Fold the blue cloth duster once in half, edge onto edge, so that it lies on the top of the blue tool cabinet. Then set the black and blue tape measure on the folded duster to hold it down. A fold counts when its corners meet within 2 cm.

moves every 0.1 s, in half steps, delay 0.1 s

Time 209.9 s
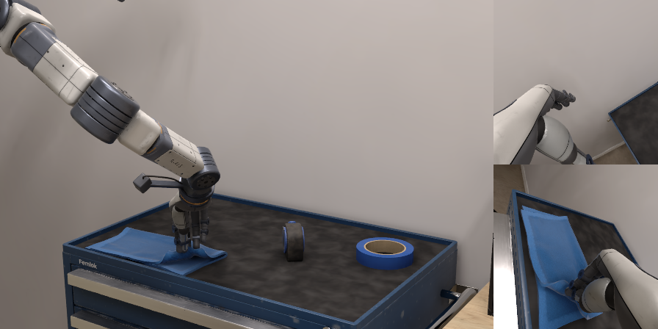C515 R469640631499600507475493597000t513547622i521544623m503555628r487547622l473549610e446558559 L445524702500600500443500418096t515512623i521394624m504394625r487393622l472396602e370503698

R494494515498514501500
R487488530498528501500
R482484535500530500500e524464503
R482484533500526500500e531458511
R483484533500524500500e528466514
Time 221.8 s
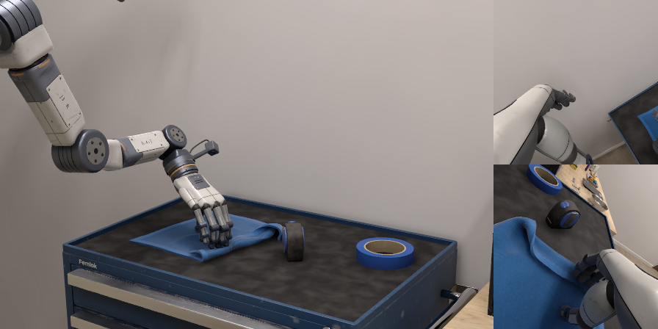C515 R483645653506600494565491424062t515510625i522589625m505585625r488583622l473586609e424590620 L444524702500600500443500418096t515512623i521394624m504394625r487393622l472396602e370503698

R503508495t501472493i499506500m499512500r500513499
R505504496501500502500t501487495i500496502m499498501
R504502494t500511504i500491502r500497500l500499501
R504500494502500499500t500524506i500489502m500493501
R504500494t500538507i500485502m500492501r500496500
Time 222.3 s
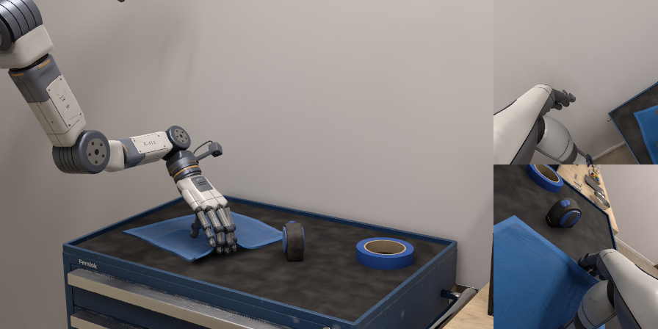C515 R484645652504600495565494424096t515482621i521598625m504601625r488597621l472597606e424590619 L444524702500600500443500418096t515512623i521394624m504394625r487393622l472396602e370503698

R506502494t501546503i500482501m500490500
R506506492498500501500t501529501i500489500m500493500r500498500l500498501
R503508491t501510499i500498499m500498500r500496500l500497501
R503508491498500501500t501508496i500487497m500483499r500490500l500491502
R504506492t501508497i500486498m500482499r500479500l500480502
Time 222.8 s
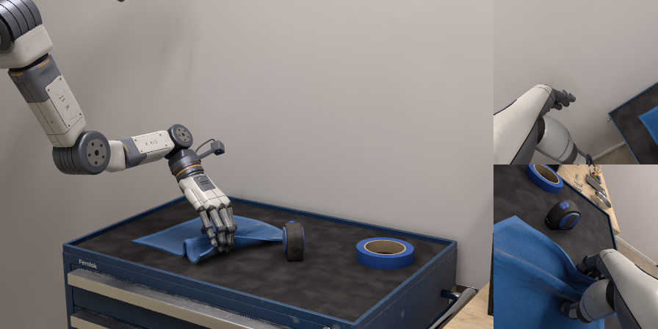C515 R485645651503600496565495424050t515521626i521582626m504591626r488592621l472593608e425590618 L444524702500600500443500418096t515512623i521394624m504394625r487393622l472396602e370503698

R504506492t500506498i500489499m500485499r500479500l500480501
R504504492500500500500t500499500i500498500m500495500
R504502492m500498500r500492500l500493500
R504502494t500497500
R504504494t499498500
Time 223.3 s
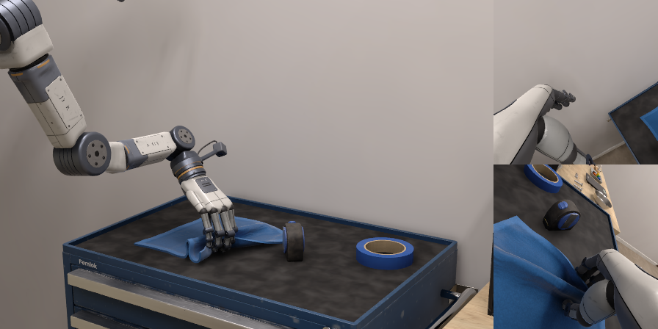C515 R486645649503600497565496424031t516525624i521569625m504573625r488568622l472570609e425590617 L444524702500600500443500418096t515512623i521394624m504394625r487393622l472396602e370503698

R504504494t499498500
R504502494500500500500
R504504494
hold
R501502497t500500501
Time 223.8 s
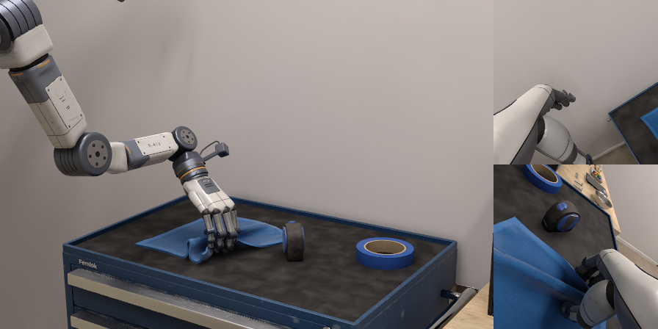C515 R487645648503600497565496424034t515522624i521570625m504573625r488567622l472569610e426590616 L444524702500600500443500418096t515512623i521394624m504394625r487393622l472396602e370503698

hold
Ri500501501
hold
R501498497t500499500i500502501m500501501r500502500l500502500
R503490495t500498500i500503500m500502501r500506500l500505500
R506476494t500497500i500504500r500508500l500508500
R508464493500498500500
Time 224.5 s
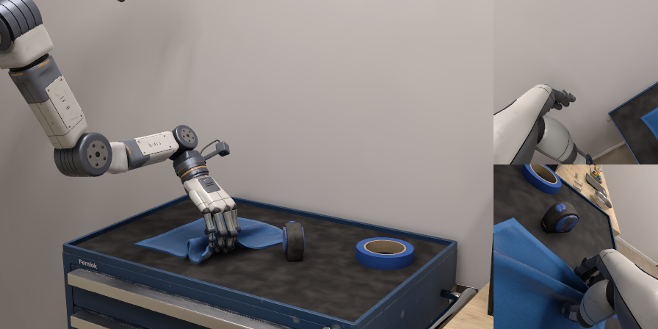C515 R487644648503600497565496424037t515520625i521572626m504574625r488569622l472571610e426590616 L445524702500600500443500418096t515512623i521394624m504394625r487393622l472396602e370503698

R509458497501486502500
R514454504501474502500
R527452518500466500500
R539456529500466500500
R544468536501466502500
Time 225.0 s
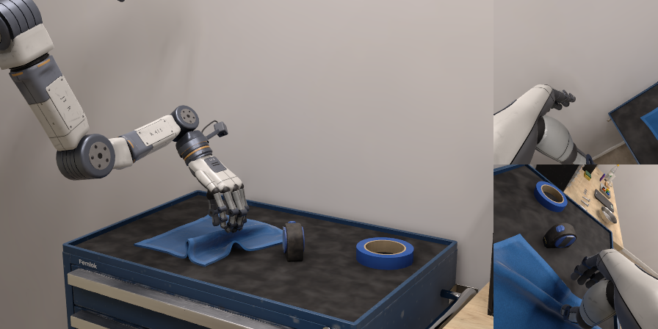C515 R491633648503600497577496437041t515518625i521575626m504575626r488575622l472577610e428590611 L444524702500600500443500418096t515512623i521394624m504394625r487393622l472396602e370503698

R543478541501466502500
R536488532500466500500
R527492525502468499500
R515496512502482499500
hold
